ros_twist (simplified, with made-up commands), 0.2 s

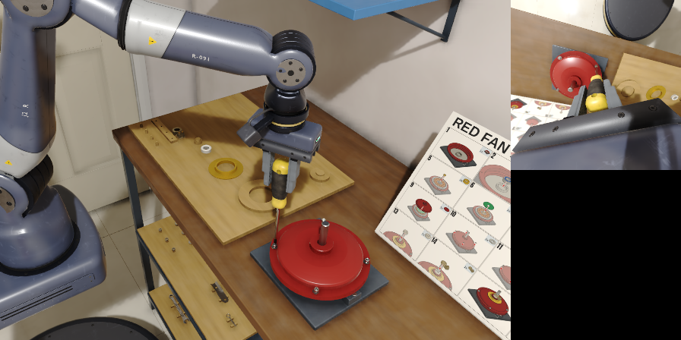R 441 -280 221, 1 1 -100, -50 87 0, 31. Base. Camera 52 -738 715, 46 63 -62, 82 -57 3

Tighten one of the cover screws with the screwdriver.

twist: {linear: {x: 0.004, y: -0.005, z: 0.003}, angular: {x: 0.00, y: 0.00, z: 2.10}}
gripper: {position: 0.022}
cmd_vel: {linear: {x: 0.000, y: 0.000}, angular: {z: 0.00}}
